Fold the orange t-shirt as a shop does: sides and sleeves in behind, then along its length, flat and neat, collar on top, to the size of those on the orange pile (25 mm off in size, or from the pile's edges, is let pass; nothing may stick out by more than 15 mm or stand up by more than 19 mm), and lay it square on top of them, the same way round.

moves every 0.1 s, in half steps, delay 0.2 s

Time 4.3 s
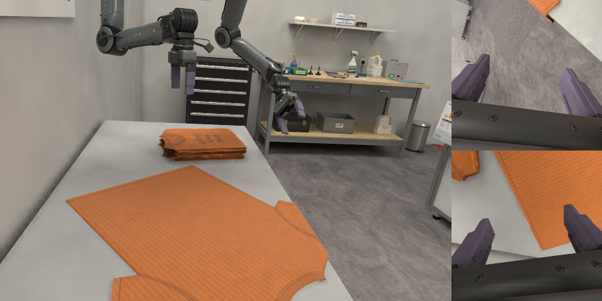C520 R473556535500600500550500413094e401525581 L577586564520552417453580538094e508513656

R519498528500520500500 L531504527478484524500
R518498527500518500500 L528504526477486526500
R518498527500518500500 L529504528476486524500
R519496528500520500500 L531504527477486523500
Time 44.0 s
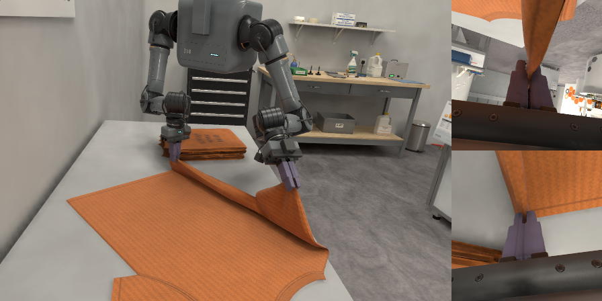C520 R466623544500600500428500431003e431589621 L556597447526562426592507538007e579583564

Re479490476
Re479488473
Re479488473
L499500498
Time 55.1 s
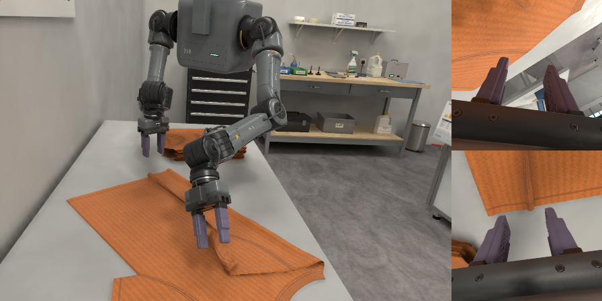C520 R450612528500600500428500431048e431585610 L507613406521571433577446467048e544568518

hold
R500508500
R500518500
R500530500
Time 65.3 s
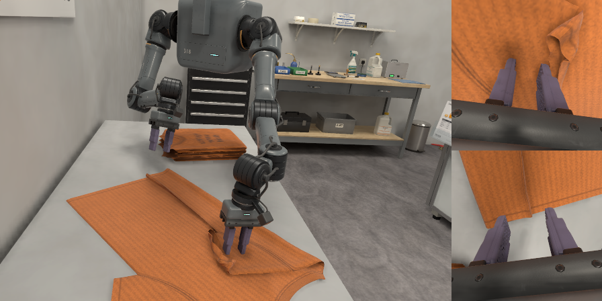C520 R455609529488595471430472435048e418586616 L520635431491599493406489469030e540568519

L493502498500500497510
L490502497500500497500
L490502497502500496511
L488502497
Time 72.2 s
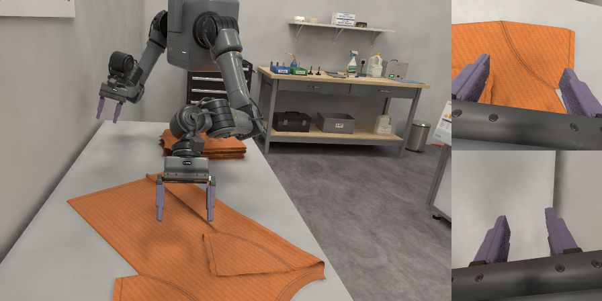C520 R400594556477595480408472473048e402583645 L491599405508579439401500487094e526573513

L513502500500498500500 B501499495
L512498499500498500500
hold
hold
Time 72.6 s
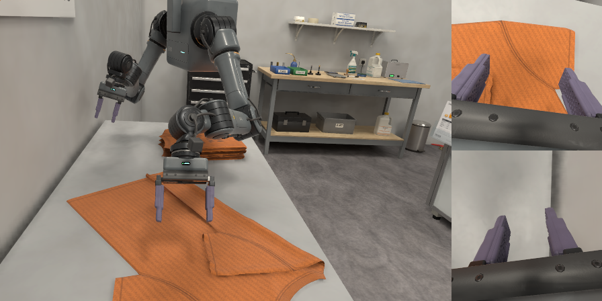C520 R398594558476595480407472475048e402583646 L491599405508579439401500487094e525574514

hold
R500504500 L500504500
R500516500e500516500 L500514500e500516500
R500530500e499532498 L500530500e497532500
R500542500e500542500 L500544500e500540500
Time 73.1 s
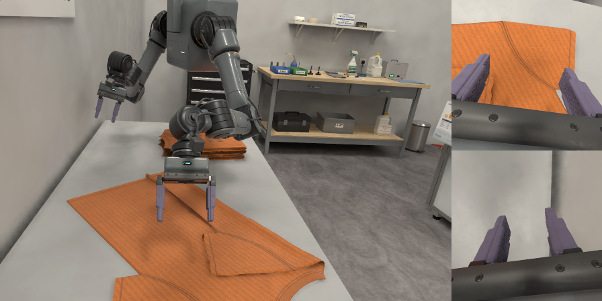C520 R398594557476595480408472475048e402584647 L491600405508579439401500487094e525575514

R500550500e502544503 L500550500e506538501
R500550500e502544503 L500550500e506540501
R501544502e501542502 L500546500e503540500
R500540500e500540500 L500540500e500540500
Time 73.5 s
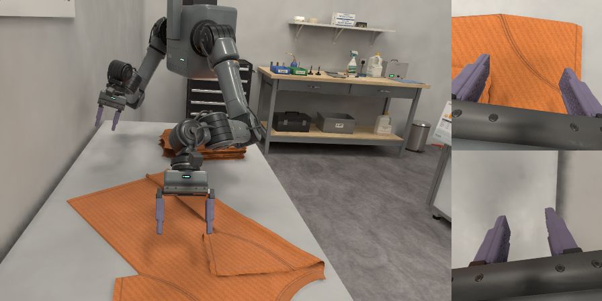C520 R398605558476595480408472475048e402594647 L491610405508579439401500487094e526584514

R500536500e499540498 L500536500e498540501
R500538500e499540498 L500538500e498542501
R500540500e500540500 L500540500e498542501
R500540500e500540500 L500540500e500540500
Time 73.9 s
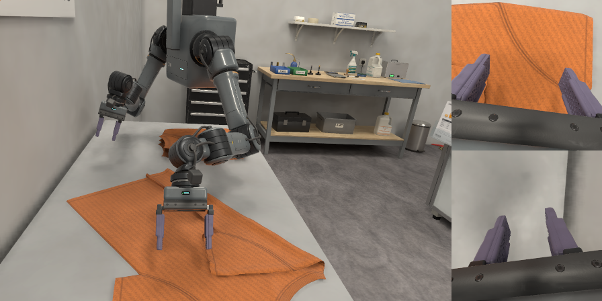C520 R398614558476595480408472475048e402603647 L491619405508579439401500487094e526593514

R500536500e499540498 L500536500e499540498
R500526500e496536495 L500526500e492540499
Re496518495 Le492524499
hold
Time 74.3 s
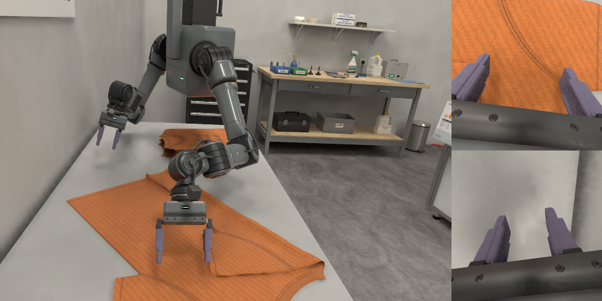C520 R398622558476595480407472475048e402611647 L491628405508579439401500487094e525603514

hold
hold
hold
L491500489500500500497
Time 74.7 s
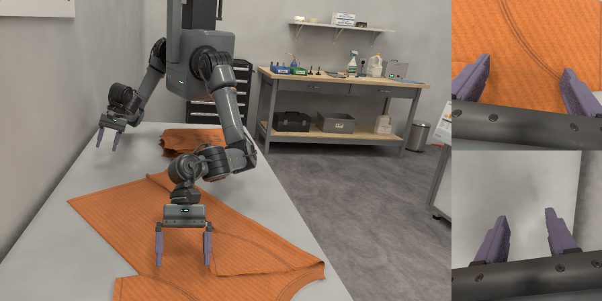C520 R398622558476595480408472475048e401612646 L491628405508579439401500487094e525603514

L482498476500500500491
L472496464497498500500
L465494454497498500484
L462496451497498500500
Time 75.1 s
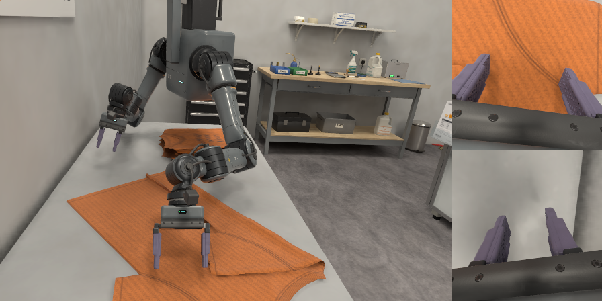C520 R398623558476595480408472475048e401612646 L488628401508579439401500487090e524600509

L461496449497498500492
L463498448497498500500
L464498450497498500495
L464500450497498500500
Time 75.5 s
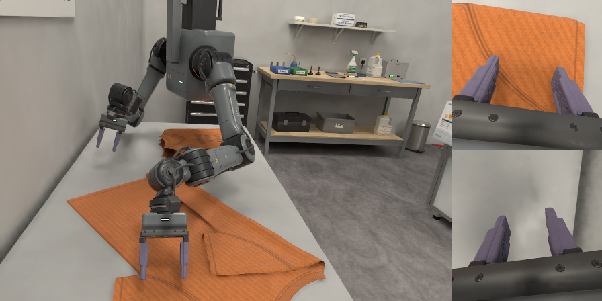C520 R398623558476595480408472475048e401612646 L480627390510577437401500485070e518592499

L463502448497498500495
L463502448496500498500
L464506450496500498491
L467512454498498497500
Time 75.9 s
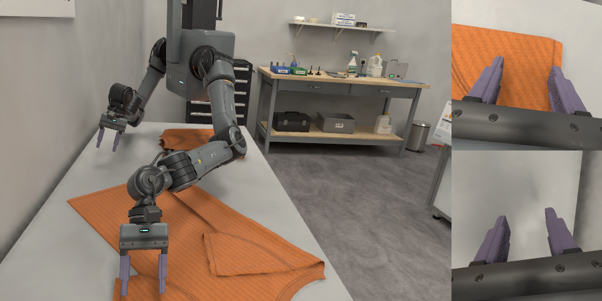C520 R398623558476595480408472475048e401612646 L472627378512576436401501483060e508584490

L472520461498498497500
L482526476
L494528495
L500520503
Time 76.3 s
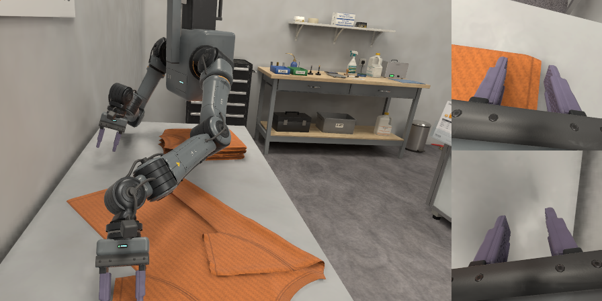C520 R398623557476595480408472475048e401612646 L466630369514575435402503482051e495576485

hold
hold
hold
hold
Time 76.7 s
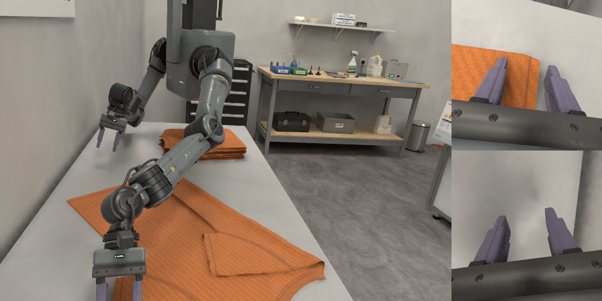C520 R398623558476595480408472475048e401612646 L466633369514574435402502482051e495577485

hold
hold
L498502501
hold
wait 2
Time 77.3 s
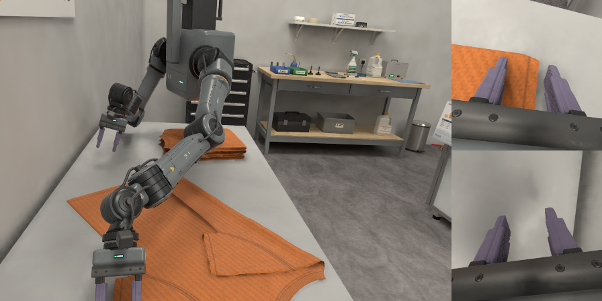C520 R398623558476595480408472475048e401612646 L466634369514574435402502482051e495577485

L500502500
L500504500
L500506500
L500506500
hold
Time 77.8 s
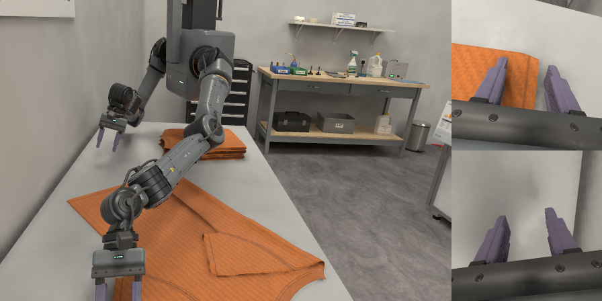C520 R398623558476595480408472475048e401612646 L466634369514574435402502482051e494577485

hold
L501504502500500500495
L504504502500500500491
hold
L504504502500500500487
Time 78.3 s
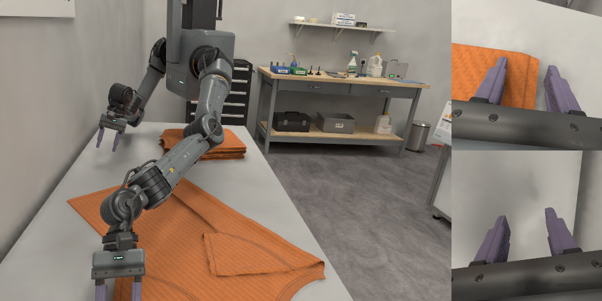C520 R398623558476595480408472475048e401612646 L466634369514574434402503482051e495577485

L507506502
L505506504500502500494
L505506504
L505506504501500502497
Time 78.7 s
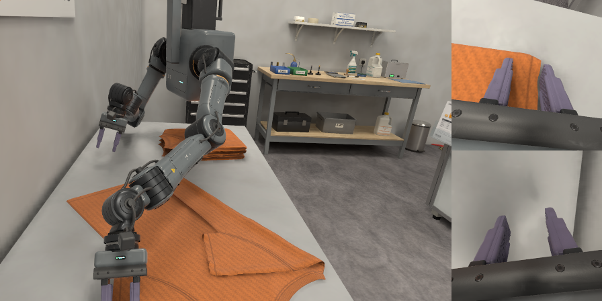C520 R398623557476595480408472475048e401612646 L467634369514574434402503482033e496578486

L507506502
L507506502500500500496
hold
L505506504
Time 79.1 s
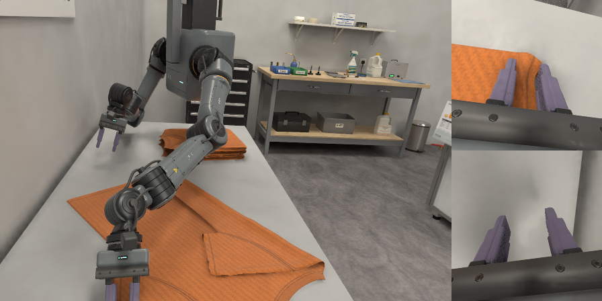C520 R398623557476595480408472475048e401612646 L468634369514574434402502482025e497578486

hold
L505506504
hold
hold
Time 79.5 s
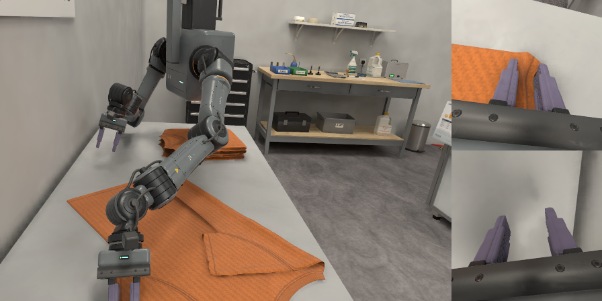C520 R398623557476595480408472475048e401612646 L468634369514574434402502482025e498578486

L504506502503500500496
L505506504503500500490
L508506504500500500490
hold
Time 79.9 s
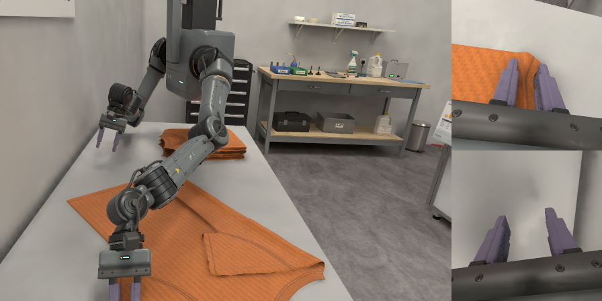C520 R398623557476595480408472475048e401612646 L469634369513574434402502482025e498578486

L505506504
L505506504502500499497
hold
hold
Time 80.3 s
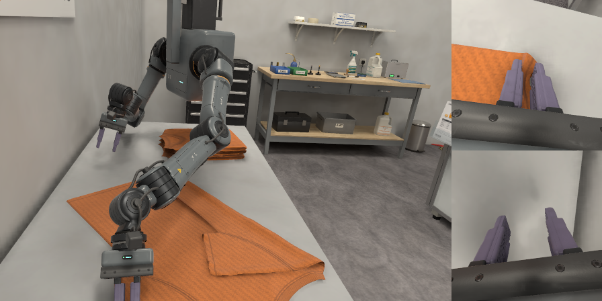C520 R398623557476595480408472475048e401612646 L470634369514574434402502482016e499579486

L502506503500500500496
hold
L501506502503500500503
hold
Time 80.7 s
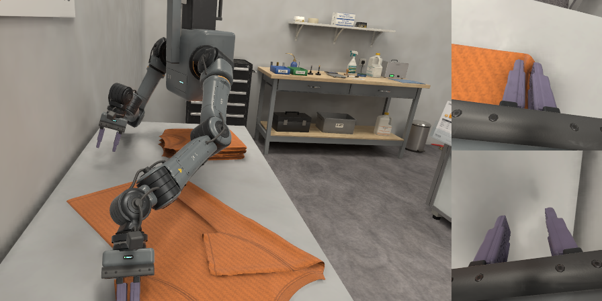C520 R398623557476595480408472475048e401612646 L470634369514574434402502482011e500579486

hold
L500506503500500500500
hold
L502506503500500500493
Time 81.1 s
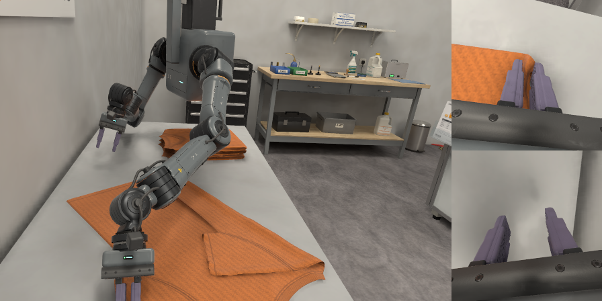C520 R398623557476595480408472475048e401612646 L470634369514574434402502482014e499578486

L504506505500500500493
L505506504502500499493
L505504504
hold
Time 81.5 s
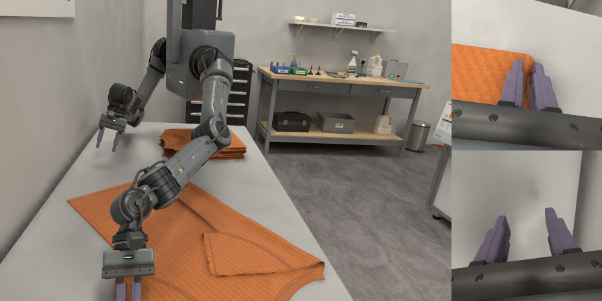C520 R398623557476595480408472475048e401612646 L470634369514574434402502482013e500579486

L501506502500500500495
hold
hold
hold
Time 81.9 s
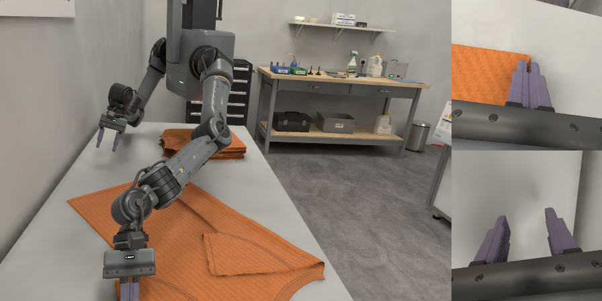C520 R398623557476595480408472475048e401612646 L471634369514574434402502482004e500579486

L506498511500500503500e516516511
L513488520499498506500e536526518
L522476529496498505500
L527464532495498506500
L532460531495496509500
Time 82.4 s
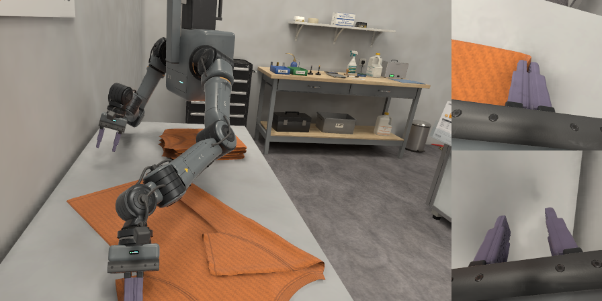C520 R398623558476595480407472475048e401612646 L473631373512573433402499481004e507583490

L532460531493494510500
L533460533491494512500
L534462532491492512500
L534462532493492510500
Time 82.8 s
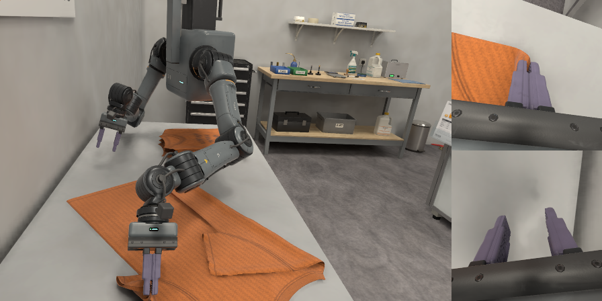C520 R398623558476595480407472475048e401612646 L480622381509570429403491478004e520589496

L534464532493494513500e528530539
L534466532491494515500e523532543
L536468533491492515500
L537466535491492515500
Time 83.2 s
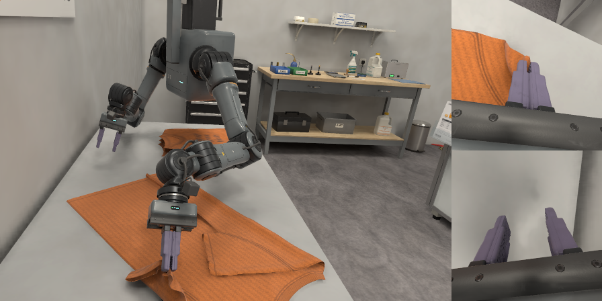C520 R398623558476595480407472475048e401612646 L488614388506566426406480474003e527595505

L537468532493494513500
L530476525493494510500
L519484518496496508500
L510492510498498504500
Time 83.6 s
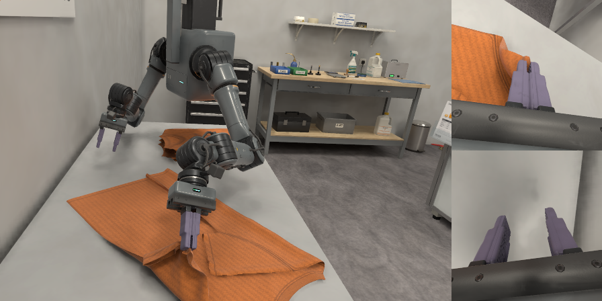C520 R398623558476595480407472475048e401612646 L495607395504562422410469471003e531600514

hold
hold
hold
hold
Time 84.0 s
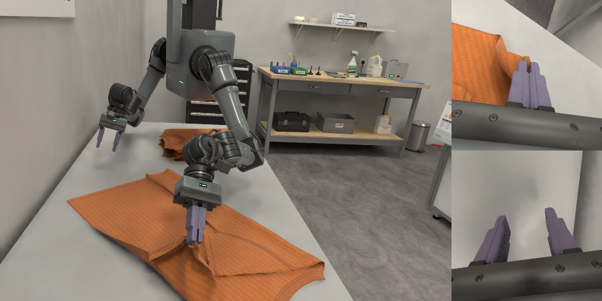C520 R398623558476595480408472475048e401612646 L497606396503562421410467470003e531601515

hold
hold
L499498498
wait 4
R500498500 L500502500
R500490500e500492500 Le504492505
R500480500e500480500 Le508482507
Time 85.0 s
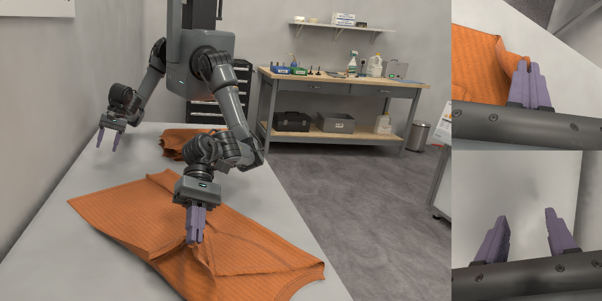C520 R398622558476595480408472475048e401612646 L497606396503562421410467470003e531601515

R500474500e501472502 Le512472509
R500470500e501468502 Le515466509
R500468500e501466502 Le515464509
R500470500e500468500 Le513466507
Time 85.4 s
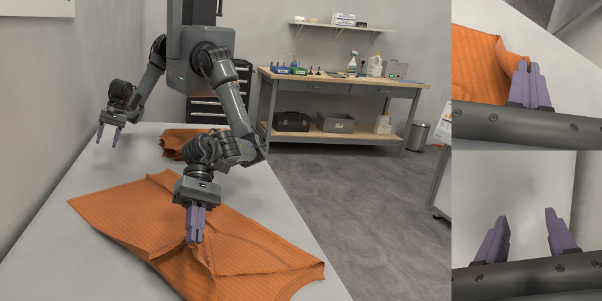C520 R398617558476595480408472475048e401606646 L497606396503562421410467470003e533596517

R500472500e500472500 Le511470504
R500478500e500478500 L500498500e506478505
R500488500e500488500 Le502488503
hold
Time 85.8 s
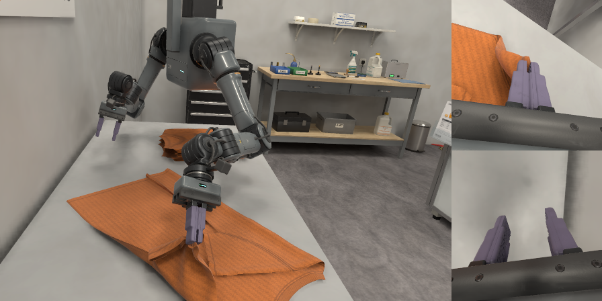C520 R398611558476595480408472475048e401600646 L497606396503562421410467470003e535589518

hold
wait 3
L500500500
hold
L498500501
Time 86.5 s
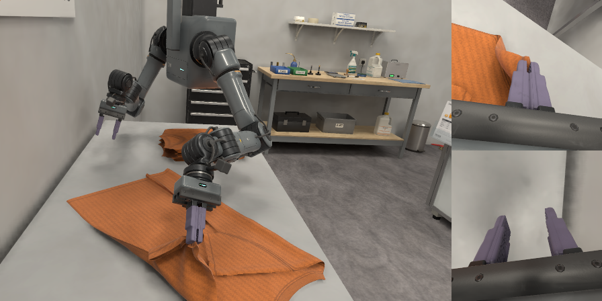C520 R398610558476595480408472475048e401599646 L497606396503562421410467470003e535589518

L496500501 B500500501
L492500499 B500500502
L486500498 B500500504
L482500499500502500500 B499501505
L479500499500504500500 B499501506
R502500499 L476500498 B499501507
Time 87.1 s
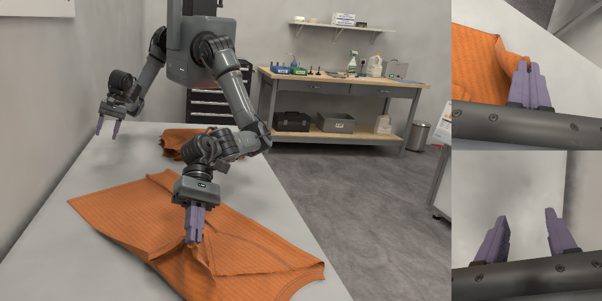C520 R399610557476595480408472474048e401599646 L496606396504562421411467470003e536588517

L472500499500504500500 B499501508
L466500498 B499501510
L463500498501504502500 B499501511
L459498499501506502500 B498502512
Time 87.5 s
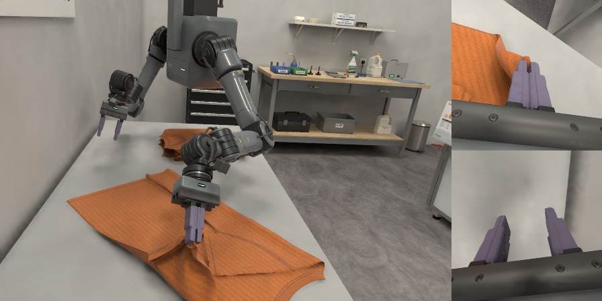C520 R401610555477595479408472472048e401599643 L496606396503561421410467470003e537588517

L453500498500506500500 B498502513
L452500497498506501500 B498502514
L448500497498506501500 B498501515
L443500498500506500500 B498501516
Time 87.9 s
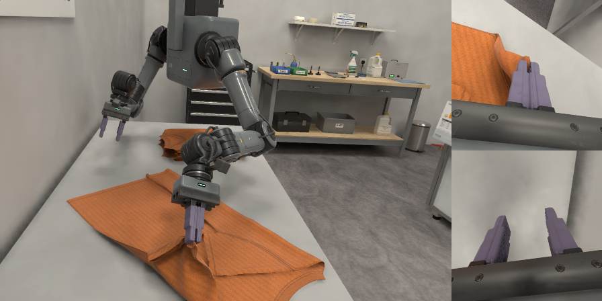C520 R405610552478595479410472468048e401599640 L496606396503562421410467470003e540587516

L442500500500506500500 B498502517
L438500498500508500500e472500484 B498503517
L436498496500508500500 B498503518
L432500497501508502500 B498502519
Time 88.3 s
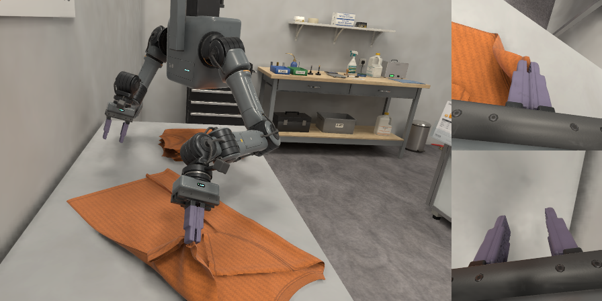C520 R409610548479595478411472464048e402599636 L496606396503561421410467470003e542586515

L430500498500508500500 B497502520
L428500498500508500500 B497502521
L426500496498510501500 B497502522
L424500496498510501500 B497502522
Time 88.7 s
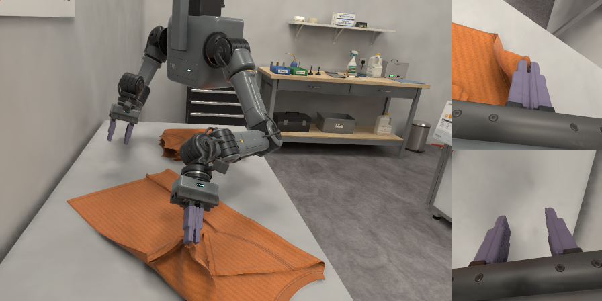C520 R415610544480595476414472458048e402599631 L495606396503562421410467470003e544585513

L420500498501510502500 B497502522
L419500497501510502500 B497502523
L419500497500510500500 B496502524
L418500498500510500500e457498480 B496503524
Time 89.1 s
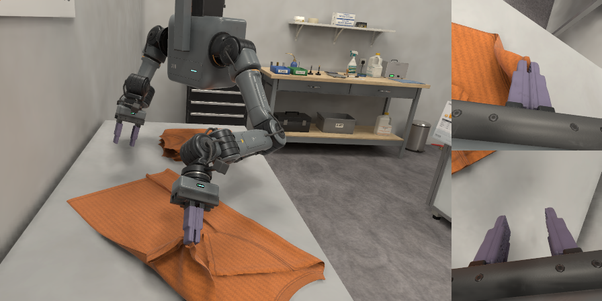C520 R422610540482595475417472452048e403599626 L495606396502562421410466471003e545584513

L418500498500510500500e454500480 B497503524
L415500498500510500500 B497503524
L415498498498508501500 B497502524
L415500498500510500500 B497502524
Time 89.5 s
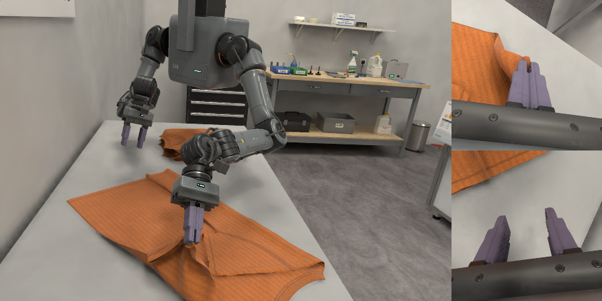C520 R430610536484595474421472446048e405599620 L495606396503562421410467471003e546583513

L416502499500510500500 B497503524
L416500499500510500500 B497503524
L418498498500510500500 B497503524
L418498498501510502500 B497503524
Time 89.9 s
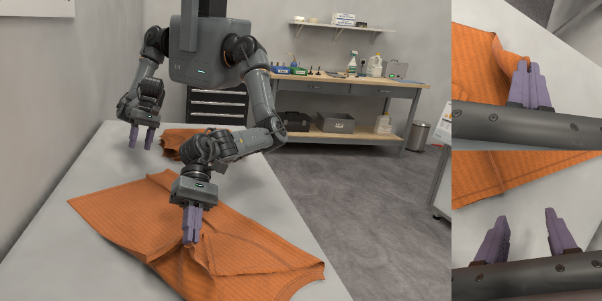C520 R438610532486595473425472440048e407599614 L495606396503561421410467471003e546581513

L416500499501510502500 B497503524
L419500499498510501500 B497503523
L420500498498510501500 B497503523
L422500500500508500500e449492489 B497502522
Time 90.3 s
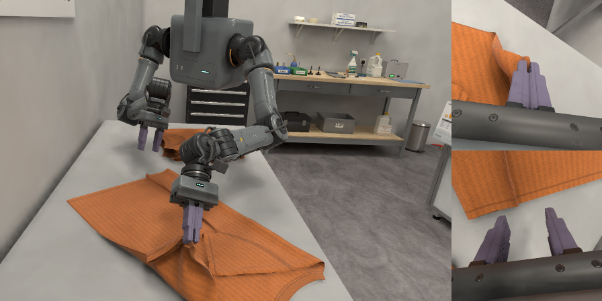C520 R447610529488595472430472435048e409599609 L495606396502562421410467471003e546579513

L423500499500508500500e449492489 B497502522
L424500500500508500500e453490488 B497503521
L429500499500508500500 B498503521
L432498500500508500500 B498502520
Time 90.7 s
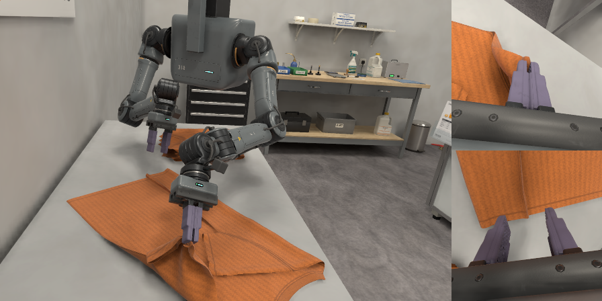C520 R455610527490595471434472430048e412599604 L495606397503562421410467471003e544577515

L432498500500508500500 B497502519
L433500501500508500500 B497502519
L439502499500508500500 B498502518
L444500496498506501500 B498502517
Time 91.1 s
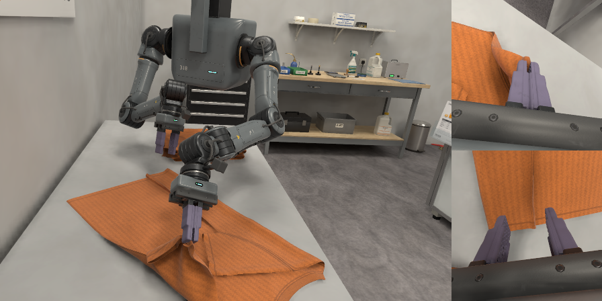C520 R462610525492595470439472426048e414599600 L494606397503562421410467471003e542574516

L445498497500506500500 B498502516
L447500500501506502500 B498502515
L452500499501506502500 B498502514
L457500500500506500500 B499502513
